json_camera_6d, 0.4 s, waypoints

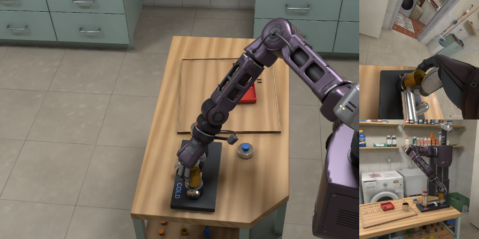R 41 156 1540, 6 70 72, -75 50 -43, 35, tips 12 15 104, 20 62 105, 5 63 105, -8 35 48, -18 34 44. Base. Camera 1319, -6 -70 -72
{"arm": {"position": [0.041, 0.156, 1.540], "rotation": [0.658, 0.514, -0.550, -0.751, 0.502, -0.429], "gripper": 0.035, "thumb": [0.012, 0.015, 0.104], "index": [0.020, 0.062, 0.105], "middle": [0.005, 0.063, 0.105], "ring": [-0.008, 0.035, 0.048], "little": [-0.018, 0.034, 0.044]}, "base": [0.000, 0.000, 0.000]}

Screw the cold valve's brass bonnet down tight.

{"arm": {"position": [0.040, 0.157, 1.540], "rotation": [0.493, 0.602, -0.627, -0.868, 0.389, -0.309], "gripper": 0.020, "thumb": [0.015, 0.027, 0.102], "index": [0.019, 0.055, 0.104], "middle": [0.005, 0.056, 0.103], "ring": [-0.009, 0.036, 0.047], "little": [-0.018, 0.035, 0.043]}, "base": [0.000, 0.000, 0.000]}
